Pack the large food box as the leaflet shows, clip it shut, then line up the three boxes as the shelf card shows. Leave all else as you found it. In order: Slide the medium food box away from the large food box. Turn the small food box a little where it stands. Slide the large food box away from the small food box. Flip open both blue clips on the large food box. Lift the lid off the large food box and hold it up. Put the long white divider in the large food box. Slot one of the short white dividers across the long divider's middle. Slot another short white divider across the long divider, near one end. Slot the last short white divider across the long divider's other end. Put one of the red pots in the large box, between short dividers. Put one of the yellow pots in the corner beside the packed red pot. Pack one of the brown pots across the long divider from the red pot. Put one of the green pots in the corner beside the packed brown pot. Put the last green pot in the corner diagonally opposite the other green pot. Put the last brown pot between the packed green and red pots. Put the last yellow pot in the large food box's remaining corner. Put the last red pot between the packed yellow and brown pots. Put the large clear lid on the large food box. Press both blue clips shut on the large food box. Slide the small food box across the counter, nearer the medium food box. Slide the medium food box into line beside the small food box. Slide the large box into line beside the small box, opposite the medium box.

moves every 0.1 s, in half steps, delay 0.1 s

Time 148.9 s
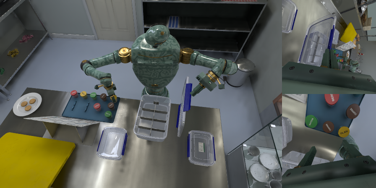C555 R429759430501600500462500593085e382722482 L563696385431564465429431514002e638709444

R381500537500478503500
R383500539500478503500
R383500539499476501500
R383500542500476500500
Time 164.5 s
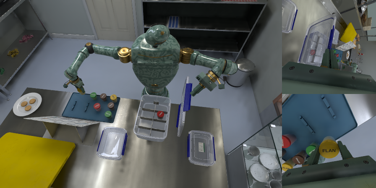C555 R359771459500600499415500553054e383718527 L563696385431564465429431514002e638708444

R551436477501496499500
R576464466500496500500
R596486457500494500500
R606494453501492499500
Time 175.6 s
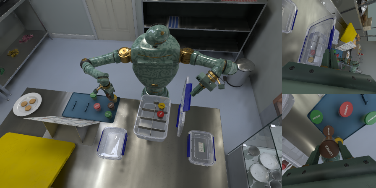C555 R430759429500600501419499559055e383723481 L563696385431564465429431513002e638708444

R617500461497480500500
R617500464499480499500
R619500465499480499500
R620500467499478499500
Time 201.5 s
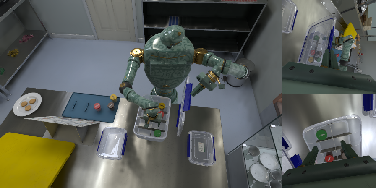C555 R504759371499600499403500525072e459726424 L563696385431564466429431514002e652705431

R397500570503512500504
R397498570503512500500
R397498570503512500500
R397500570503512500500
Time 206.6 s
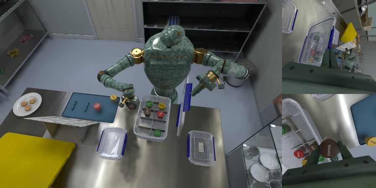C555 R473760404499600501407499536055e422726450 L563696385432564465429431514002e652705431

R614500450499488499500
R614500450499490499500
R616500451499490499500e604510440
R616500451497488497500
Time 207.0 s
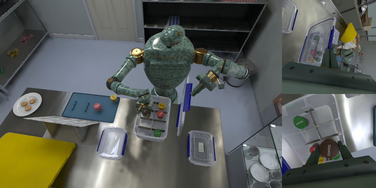C555 R498760392499600501404498528055e442725432 L563696385431564465429431514002e652705431

R606500456497488497500
R564500473
R520500491499498499500
hold
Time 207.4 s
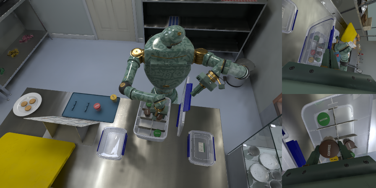C555 R518761383499600500402499521055e462726423 L564696385431564465429431514002e652705431

hold
hold
hold
hold
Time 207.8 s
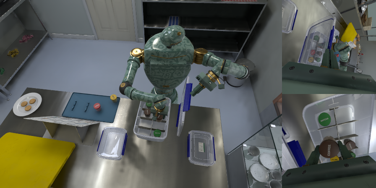C555 R519761383500600500402499521055e463726423 L563696385431564465429431514002e652705431

hold
R500534503
R503572503
R503582503499500499500
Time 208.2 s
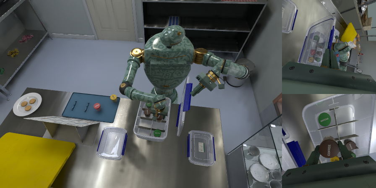C555 R519764383499600500402499521055e462729423 L563696385431564465429431514002e652705431

R501576501e503568514
R500570503
R500564503
R501552501
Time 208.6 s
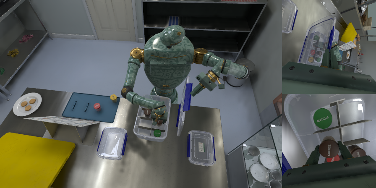C555 R519782383500600500402500521055e463743426 L563696385431564465429431514002e652705431

R500540500
R500522503
R500508503500500500513
hold
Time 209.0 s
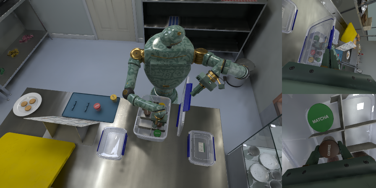C555 R519791383500600500402500521055e464750428 L563696385431564465429431514002e652705431

hold
hold
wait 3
R499446501
R499394501
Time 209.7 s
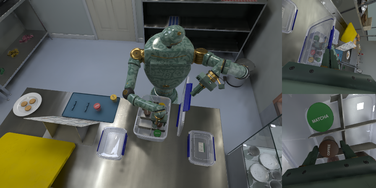C555 R519791383500600500402500521068e464750428 L563696385431564465429431514002e652705431

R497378503
R490386507500502500503
R469410520500504500500
R445438536501506499500
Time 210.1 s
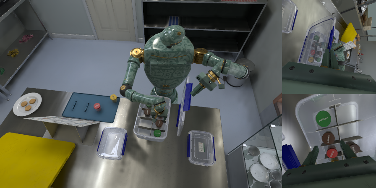C555 R518767384500600499402500521071e461732424 L563696385431564465429431514002e652705431

R418468548501508499500e415478532
R401488560501510501504e401494546
R396498566501510501500
R393500566503510500500
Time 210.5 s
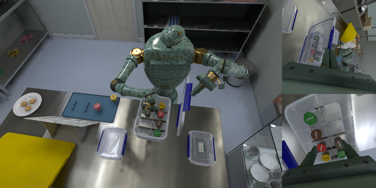C555 R502759394500600499404501527075e443725431 L563696385431564465429431514002e652705431

R393500566503510500500
R391500567503512500505
R393500568503512500500
R396498566501510501500
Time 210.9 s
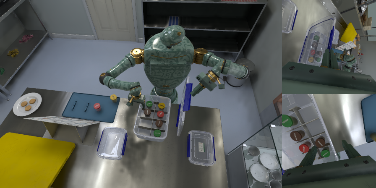C555 R478759408501600499406501535080e422725449 L563696385431564465429431514002e652705431

R394500567503510503500
R396500568503512500504
R396500568501512501500
R397500570501512501500
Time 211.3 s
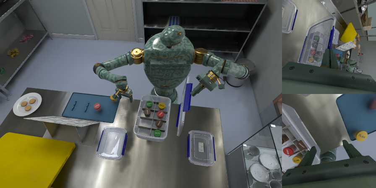C555 R456759423501600499410501543084e408724474 L563696385431564466429431514002e652705431

R403502575501512501500
R411508581501512501500
R423534573501508501500
R437558555501504501500
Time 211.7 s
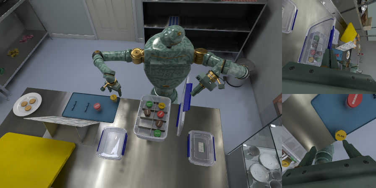C555 R435760440500600499414501551084e404718504 L563696385431564466429431514002e652705431

R463542531
R487512510
R499500501
hold
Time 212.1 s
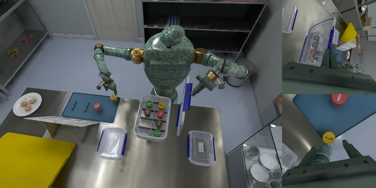C555 R426769447500600500415500552084e406715517 L563696385431564465429431514002e652705431

hold
hold
R501530499500502500494
R501562499500502500491
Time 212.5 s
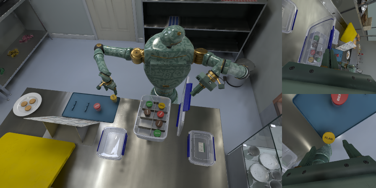C555 R426769447500600500415500553084e406715517 L563696385431564465429431514002e652705431

R500570500
R500564500
R500560500
R500554500
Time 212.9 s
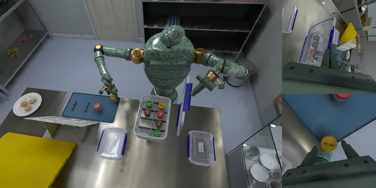C555 R426785447500600501415500553075e406716515 L563696385431564465429431514002e652705431

R501536501
R500516500499500501474
hold
R500500503
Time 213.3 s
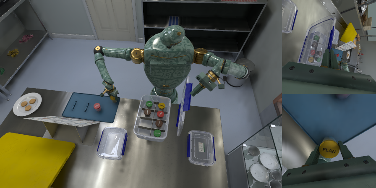C555 R426791447500600500415500553055e405717513 L563696385431564465429431514002e652705431

hold
hold
R501500501501500499492
hold
hold
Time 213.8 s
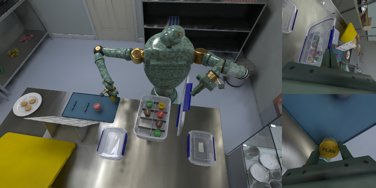C555 R426791447500600500415500553055e405717513 L563696385431564465429431514002e652705431

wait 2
R501448501
R501398501e504494518
R501382499
R506390494500498500500
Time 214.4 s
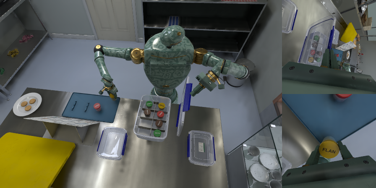C555 R426780447500600500415500553055e406716516 L563696385431564465429431514002e652705431

R520412477500496500500
R535438456500494500500
R555464433500492500500
R569486416500490500500
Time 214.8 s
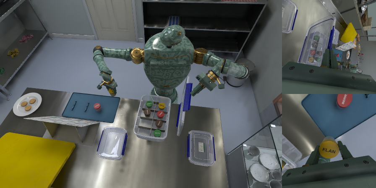C555 R431761442500600500414500551055e405716508 L563696385431564465429431514002e652705431

R575498411500488500500
R577500411500488500500e526530366
R579498409499488499500
R576498409497488500500
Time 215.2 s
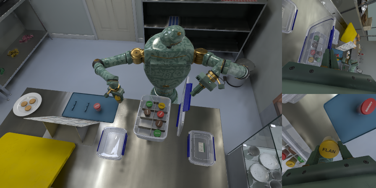C555 R446760422500600501410499543055e407724479 L563696385432564465429431514002e652705431

R576498409497490500500
R576498409497490500500
R577500411497488500500
R576498409497488500500
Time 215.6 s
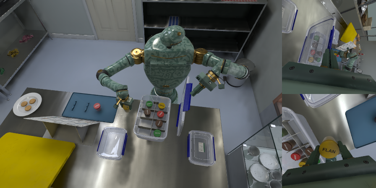C555 R463760401500600501406500535055e418727454 L563696385432564465429431514002e652705431

R575498411497488500500
R575500411497488500500
R576500409497488500500
R570498415497490500500
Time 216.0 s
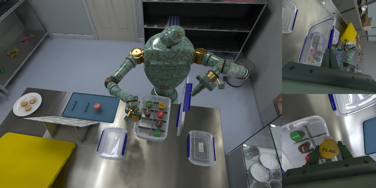C555 R479760381500600502403499526055e438727435 L563696385432564465429431514002e652705431

R544498447
R513498484496498499500
hold
hold
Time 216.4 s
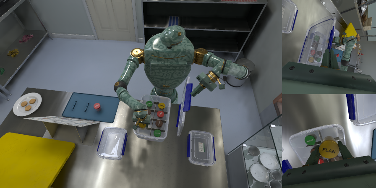C555 R490761369500600501402500521055e452727427 L564696385431564466429431514002e652705431

hold
hold
hold
hold
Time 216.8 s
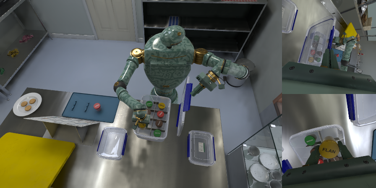C555 R489761369500600500402500521055e452728427 L563696385431564465429431514002e652705431

R500534503499500501500e506534503
R503572503500498503500e507562507
R503584503e506562508
R501582501
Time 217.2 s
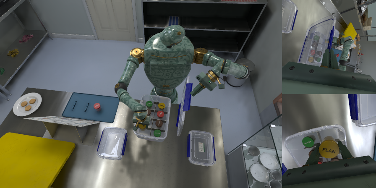C555 R489768369499600500402499521055e453734427 L563696385431564465429431514002e652705431

R499570501
R499564501
R499554501
R500540503
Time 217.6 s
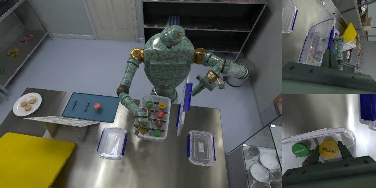C555 R489785369499600501402499521055e454746430 L563696385431564465429431514002e652705431

R500522503
R500508500499500499513
hold
hold
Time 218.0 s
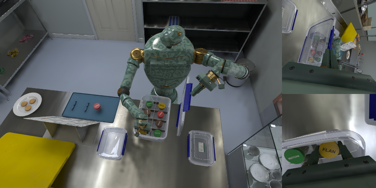C555 R489792369500600500402500520060e455749431 L563696385431564465429431514002e652705431

R500498503
hold
hold
hold
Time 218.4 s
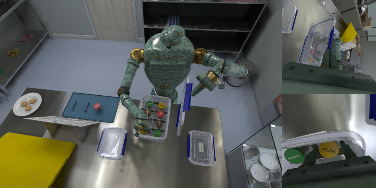C555 R489791369500600500402500520068e455749431 L563696385431564465429431514002e652705431

hold
R501446501
R501394501
R497380503
R492386506
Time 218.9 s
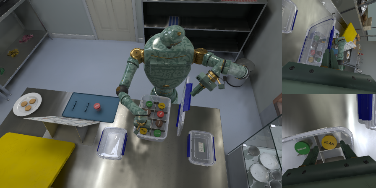C555 R489777369500600500402500520068e453743429 L563696385431564465429431514002e652705431

R470408519501504501500
R446436531501506501504
R421464546500508500500
R404486557501510499500
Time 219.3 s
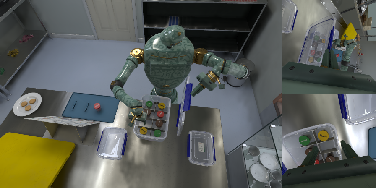C555 R481760374499600499403499523072e445729430 L563696385431564466429431514002e652705431

R396496563501512499500
R394500561501512501504
R394500561501512501500
R393498563503512500500
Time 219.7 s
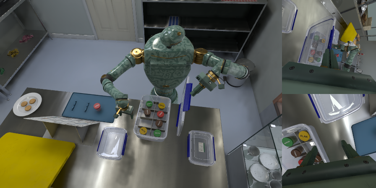C555 R458759387499600499405499532076e426727445 L563696385431564465429431514002e652705431

R394498564501512499500
R393498563500512500505
R393498563501512501500
R396500563503512500500
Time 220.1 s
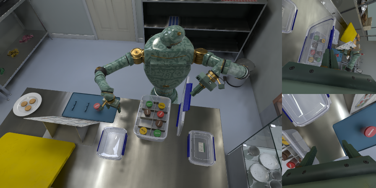C555 R435759401500600499409500541081e412727464 L563696385431564465429431514002e652705431

R394500561501512499500
R394500561501510501504
R397504561501510501500
R403512558500510500500
